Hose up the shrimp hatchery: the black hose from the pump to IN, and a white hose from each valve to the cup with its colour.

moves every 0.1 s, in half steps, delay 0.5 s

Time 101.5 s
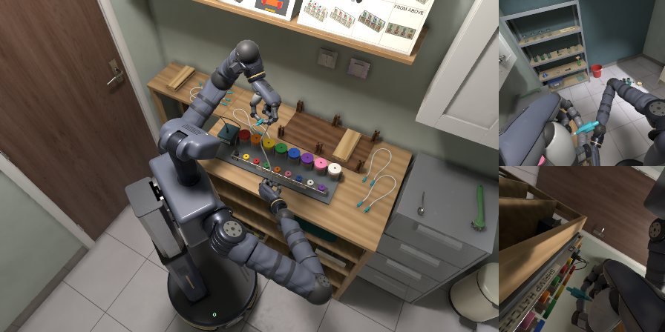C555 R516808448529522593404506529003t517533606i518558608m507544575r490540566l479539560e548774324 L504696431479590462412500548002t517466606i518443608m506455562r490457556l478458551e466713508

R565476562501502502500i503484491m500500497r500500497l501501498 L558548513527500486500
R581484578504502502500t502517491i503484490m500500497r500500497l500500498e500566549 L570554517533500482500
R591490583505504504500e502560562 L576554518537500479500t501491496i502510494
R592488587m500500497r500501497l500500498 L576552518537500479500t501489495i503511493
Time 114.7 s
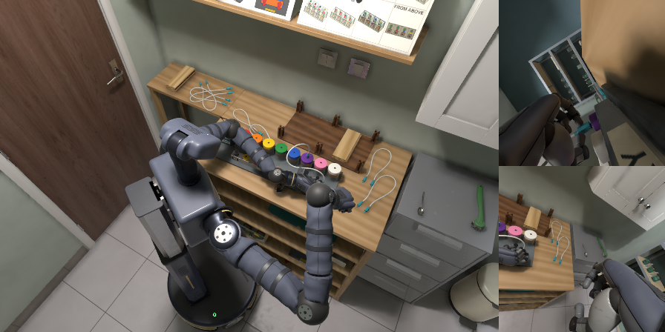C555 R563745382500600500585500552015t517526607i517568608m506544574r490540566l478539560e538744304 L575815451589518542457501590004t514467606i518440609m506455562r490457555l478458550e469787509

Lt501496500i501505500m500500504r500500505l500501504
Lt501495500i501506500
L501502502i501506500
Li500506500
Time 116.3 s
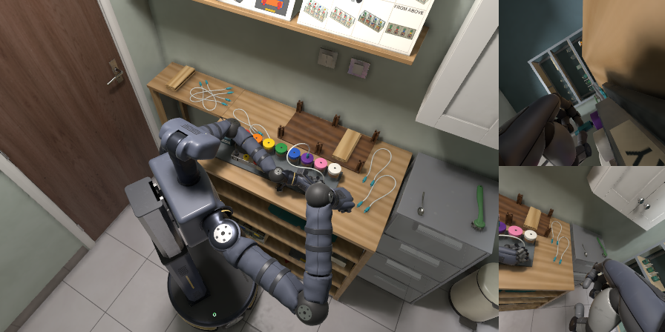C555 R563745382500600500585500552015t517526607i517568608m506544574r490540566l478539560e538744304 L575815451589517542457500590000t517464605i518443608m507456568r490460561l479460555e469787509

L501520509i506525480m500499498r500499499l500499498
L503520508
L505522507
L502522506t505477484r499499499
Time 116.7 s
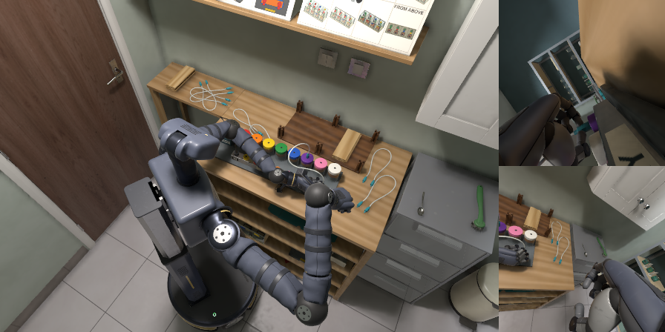C555 R563745382500600500585500552015t517526607i517568608m506544574r490540566l478539560e538744304 L575817451589517542457500590000t516464605i518442608m507456565r490459558l478459552e469789509

hold
hold
L500522507
hold
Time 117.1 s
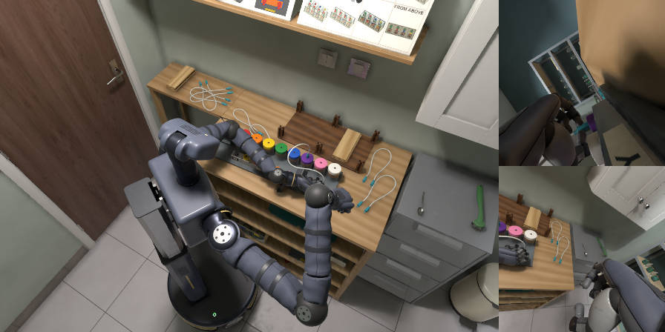C555 R562745382500600500585499552015t517526607i517568608m506544574r490540566l478539560e538744304 L576817451589517542457501590000t516464605i518442608m507455563r490458557l478458551e469789508

hold
L501512504500500500500t503484490i504518488e501498502
L500502500t501496498i501505498e502494503
L500500500t500501500i500499500
L498500501t500502500i500498500
L484496499t500503500i500497500
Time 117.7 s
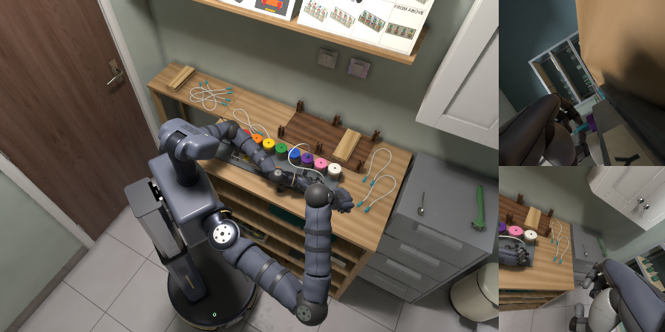C555 R563745382500600500585499552015t517526607i517568608m506544574r490540566l478539560e538744304 L576817451589517542457501590000t516464605i518442608m507455563r490458556l478458550e468789508

L464490493500498500500t500505500i499495499m500500501r500500501l500500501
L443480491498498504500t501508501i499491499m500501505r500500503l500502504
L427470493496496508500i499493499m500500506r500501503l501503504
L416456498491492516500i500497500m500500506r500502507l500501503e481460535
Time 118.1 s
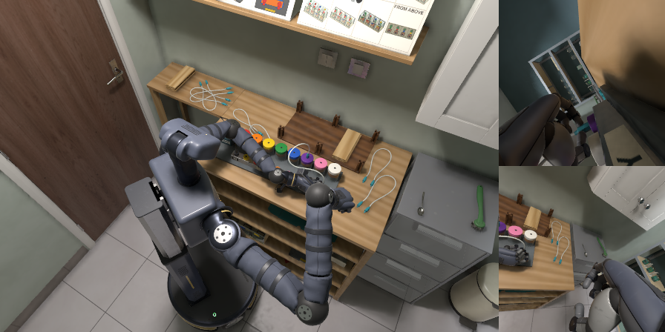C555 R563745382500600500585500552015t517526607i517568608m506544574r490540566l478539560e538744304 L575817451589517542457501590002t516465605i518441609m507455563r490458556l478458550e469788509

L410444504487486526500m500500506r500501505l500500502e487442538
L417432517481482535500e492424537
L429426527475478544500m500500503r500500502l501500502
L445424536470474548500r500500502
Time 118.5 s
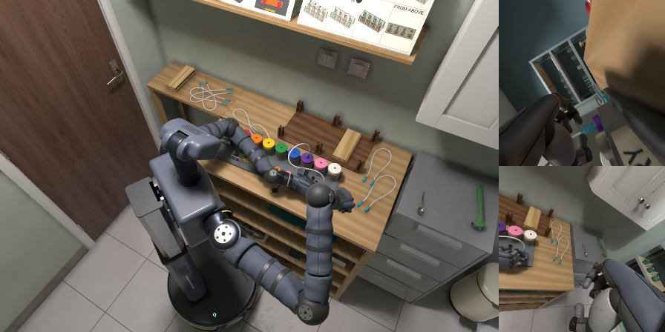C555 R563745382500600500585500552015t517526607i517568608m506544574r490540566l478539560e538744304 L564813449588520543456501590014t517473606i517432608m507456567r490458559l478460554e465786513

L454426542467472547500l500500502
L455426551464468542500r500500501l500500502
L452426558463464538500
L444426563464460535500
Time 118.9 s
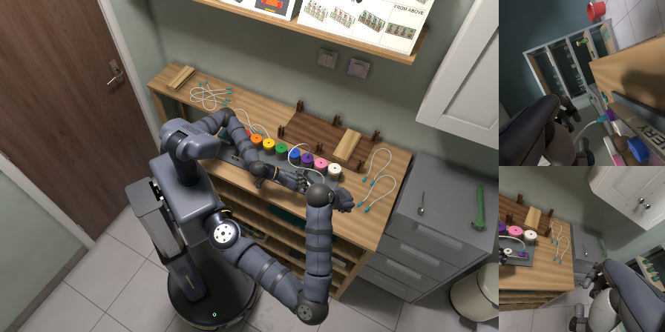C555 R563745382500600500585500552015t517526607i517568608m506544574r490540566l478539560e538744304 L546801453574546548445501584015t517474606i517432608m507456573r490459564l478460556e462772521

Re501500502 L440426568463456531500e443448527
L437428573464454525500l501501501e430454529
L434432577467452518500
L433436578469450514500
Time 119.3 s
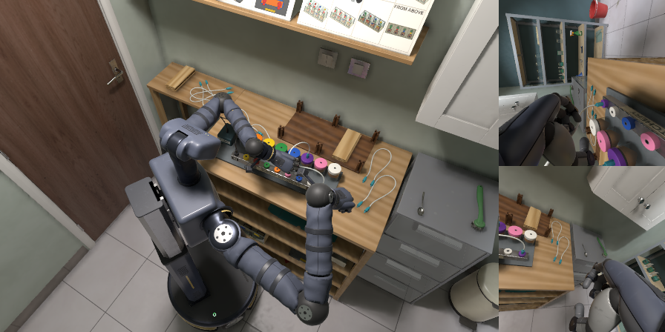C555 R563745382500600500585500552015t517526607i517568608m506544574r490540566l478539560e538744304 L535787463545577546428501569015t517474606i517432608m507456574r490460566l478460558e457757527

L431436580469450512500
L429438581470450509500
L429438581470448506500
L428442582472448502500
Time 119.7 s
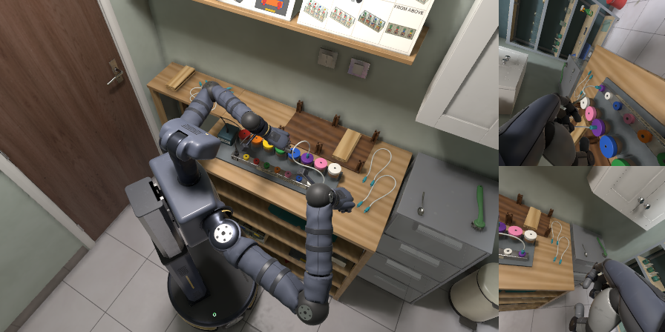C555 R563745382500600500585500552015t517526607i517568608m506544574r490540566l478539560e538745304 L520773477517593533409501542015t517474606i517432608m507456574r490460566l479461559e442748533

L428442582476448500500
L427448580480448499500e412490496
L430454578486450497500
L436464569494456499500
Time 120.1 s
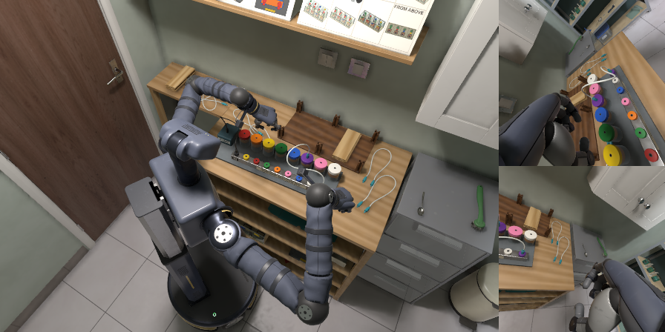C555 R563745382500600500585500552015t517526607i517568608m506544574r490540566l478539560e538745304 L507762491503598517401501512015t517474606i517432608m507456574r490460566l479461560e424745536

L445474558498462501500
L460482545501470502500
L472488534501480502500
L485494517501490502500
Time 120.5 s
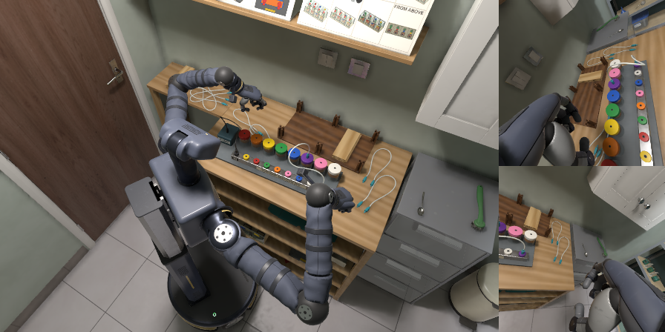C555 R563745382500600500585500552015t517526607i517568608m506544574r490540566l478539560e538744304 L491751508500600501403501474015t517474606i517432608m507456574r490460566l479461560e405743535

hold
L500500500
hold
L501502502t500497500i500503500
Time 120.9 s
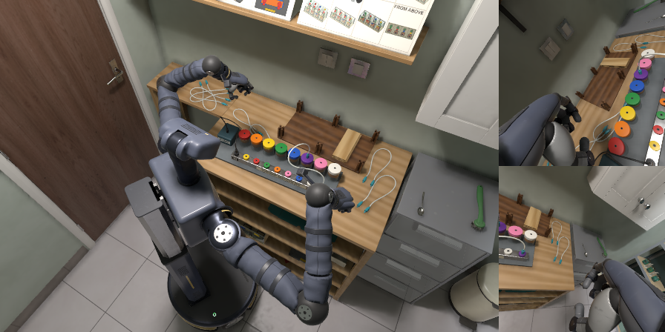C555 R563745382500600500585500552015t517526607i517568608m506544574r490540566l478539560e538744304 L480745520500600499414500449015t517474606i517432608m507456574r490460566l479461560e398744534

L501516512t500495498i500505498m500500499l500500499
L501534526500504500500t500497500i500502500m499500500l500499500
L502550542502508499500t501496498i501504498m500500499r500500499l500500499
L507560559502508499500t500501501i500500501m500500501r500500501l500500501
L508558582500512500500t500499499i500504499m500501500r500500499l500500499
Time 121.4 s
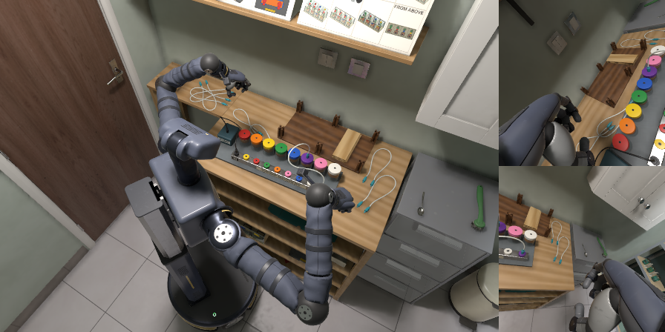C555 R563745382500600500585500552015t517526607i517568608m506544574r490540566l478539560e538744304 L479745521500600500414500448014t517474606i517432608m507456574r490460566l479461560e398744534

L511550604500516500500t500502501i500498501m500500501r500500501l500500501
L512540616502516499500i500498501
L512540619502516499500
L511556607502514499500
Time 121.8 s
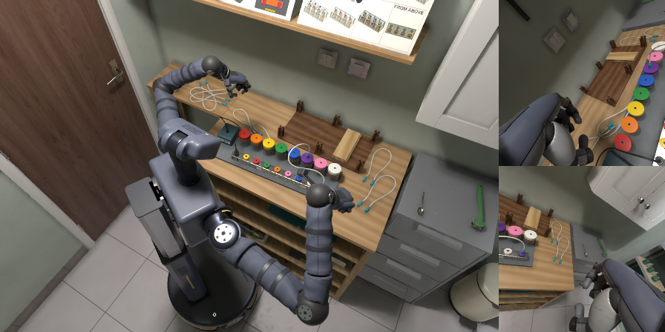C555 R563745382500600500585500552015t517526607i517568608m506544574r490540566l478539560e538744304 L480755529500600500412500452008t518469605i518437607m506456573r490460566l479461559e391748532

L511580590502512499500
L506600569502510499500
L505612553502508499500
L505620538500506500500
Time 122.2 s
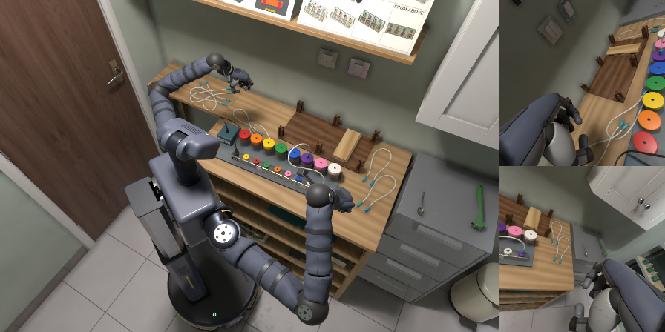C555 R563745382500600500585500552015t517526607i517568608m506544574r490540566l478539560e538744304 L483764552500600500407500463010t518471606i518435608m506456574r490460566l478461560e389750532

L503622529500504500500
L504622524
L502618520502502499500e511514505
L501604516502504499500
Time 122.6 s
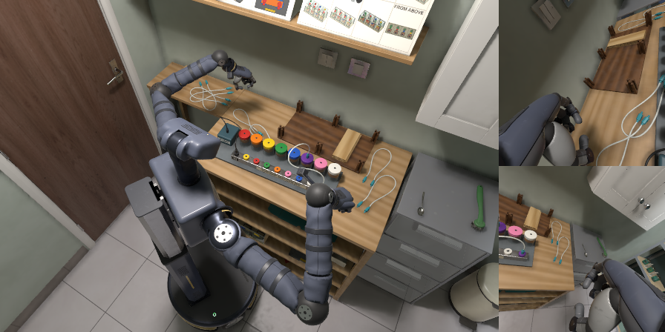C555 R563745382500600500585500552015t517526607i517568608m506544574r490540566l478539560e538744304 L484781567500600500405500469010t518471606i518435608m506456574r490460567l478461560e390754532

L502588513
L500570507
L501550504
L499524503
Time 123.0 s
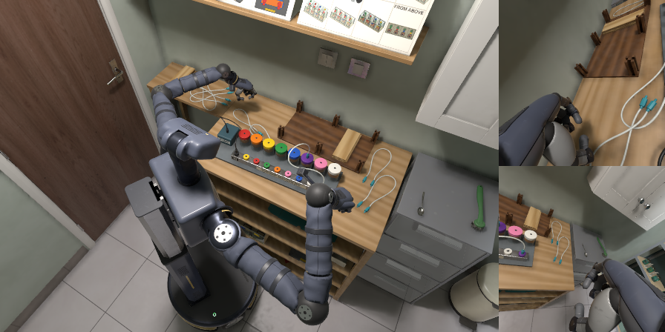C555 R563745382500600500585500552015t517526607i517568608m506544574r490540566l478539560e538744304 L485807573499600500404499472010t518471606i518435608m506456574r490460567l478461560e391757532

L500508500
hold
hold
hold
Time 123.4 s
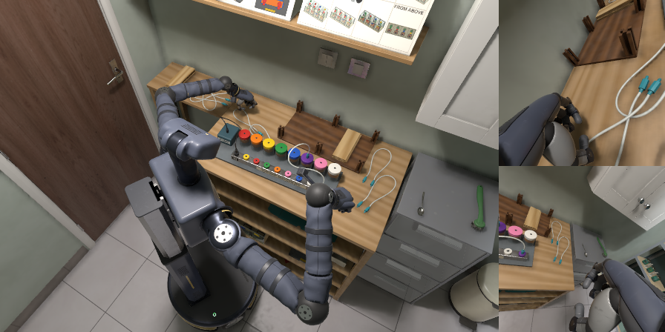C555 R563745382500600500585500552015t517526607i517568608m506544574r490540566l478539560e538744304 L485826576500600500404500473010t518471606i518435608m506456574r490460567l478461560e394761533

hold
L502498499
hold
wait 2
L502516499t499502501i499498500
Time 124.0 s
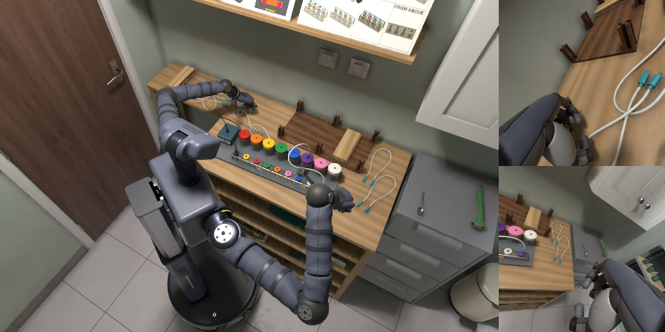C555 R563745382500600500585500552015t517526607i517568608m506544574r490540566l478539560e538744304 L485827576500600501404500473010t518471606i518435608m506456574r490460567l478461560e394761533

L502532499499502498500
L499544498t500502500
L497544499
L499536498
L500526500
L500514500
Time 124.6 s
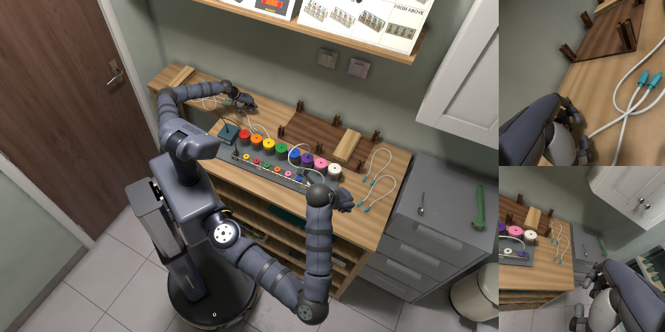C555 R563745382500600500585500552015t517526607i517568608m506544574r490540566l478539560e538744304 L485831576500600500403500474013t517473607i517433608m506456574r490460567l478461560e395762533

hold
hold
L500500500t500495500i500505500
hold
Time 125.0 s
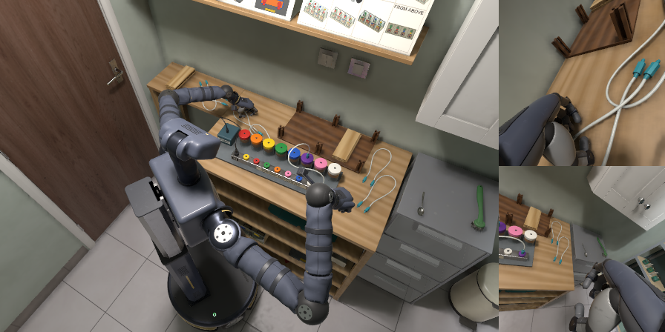C555 R563745382500600500585500552015t517526607i517568608m506544574r490540566l478539560e538744304 L485838576500600500403500474014t517473606i517433608m506456574r490460567l478461560e397765533

Li501505500
L500498500t500498500i500505500
hold
Lt500498500i500505500
Lt500497500i501505500
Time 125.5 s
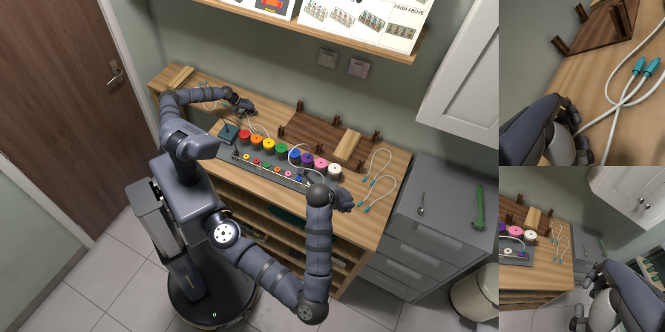C555 R563745382500600500585500552015t517526607i517568608m506544574r490540566l478539560e538744304 L485838576500600500403500474008t517470606i518437608m506456574r490460567l478461560e397765533

Lt500497500i501505500
Lt500497500i500505500
L500500500t500497500i500505500
Lt500497500i501505499
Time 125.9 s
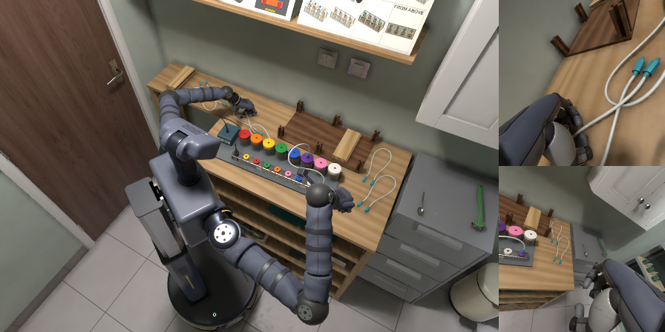C555 R563745382500600500585500552015t517526607i517568608m506544574r490540566l478539560e538744304 L485838576500600500403500474003t517467606i518442608m506456574r490460567l478461560e397765533

Lt500496499i501505498
Lt500494499i501505498
Lt500497498i500503498r500500499
Lt500494496i501507496m500500498r500500497l501500498
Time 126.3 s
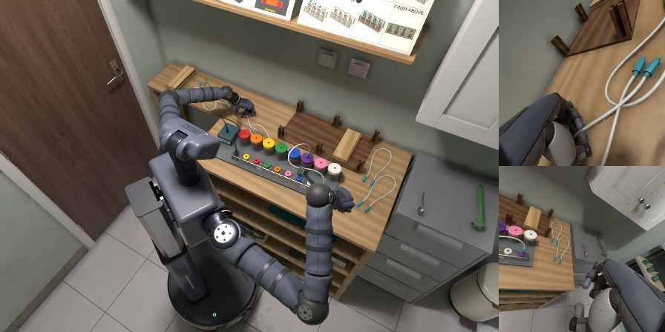C555 R563745382500600500585500552015t517526607i517568608m506544574r490540566l478539560e538744304 L485838576500600500403500474000t517465607i519447608m506456574r490460567l478461560e397765533

Lt501490494i502510493m500500497
Lt501489494i502510493m500500497r500500497l501500497
Lm500500497r500500497
Lm500500497r500500497l501500497
Lm500500497r500500497
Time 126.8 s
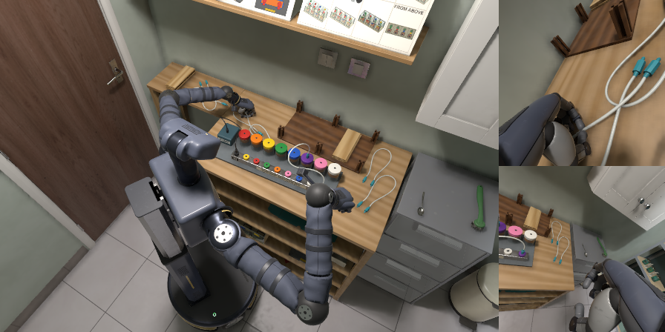C555 R563745382500600500585500552015t517526607i517568608m506544574r490540566l478539560e538744304 L485838576500600500403500474000t517463607i519448609m506456574r490460565l479461559e397765533

Lm500500497r500500497l500500498
Lm500500497r500499497l500500498
Lm500500497l500499498
Lm500500497r500499498l500499498
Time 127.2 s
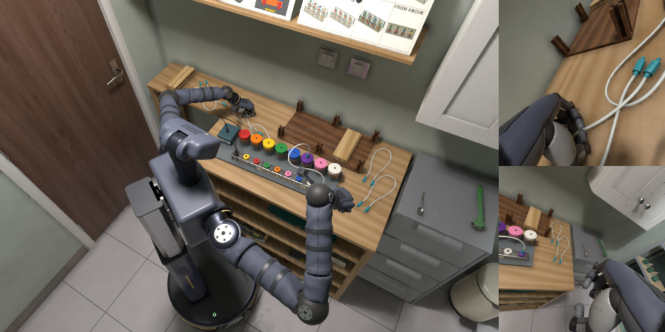C555 R563745382500600500585500552015t517526607i517568608m506544574r490540566l478539560e538744304 L485838576500600500403500474000t518463607i520449608m506456569r490460562l479461556e397765533

L500490500
L498472501m500499498r500499498l500499499
L499450503l500499499
L499434506r499499499l500499499
